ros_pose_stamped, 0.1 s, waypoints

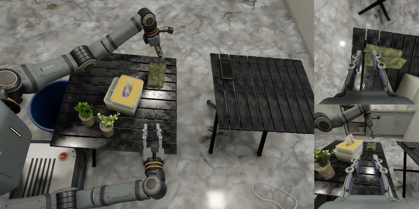R 591 117 646, -4 98 -17, 100 4 0, 34. L 639 562 582, 37 -7 -93, 7 -99 10, 27. Camera 540 -233 1470, 8 49 -87, 100 -1 8
right_pose: {position: {x: 0.5911, y: 0.1174, z: 0.6459}, orientation: {x: -0.531, y: -0.551, z: -0.445, w: 0.465}}
right_gripper: {position: 0.0338}
left_pose: {position: {x: 0.6390, y: 0.5621, z: 0.5815}, orientation: {x: 0.981, y: 0.045, z: 0.184, w: 0.044}}
left_gripper: {position: 0.0270}

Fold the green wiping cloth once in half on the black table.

right_pose: {position: {x: 0.5915, y: 0.1166, z: 0.6458}, orientation: {x: -0.527, y: -0.554, z: -0.442, w: 0.468}}
left_pose: {position: {x: 0.6508, y: 0.5626, z: 0.5404}, orientation: {x: 0.981, y: 0.048, z: 0.183, w: 0.044}}
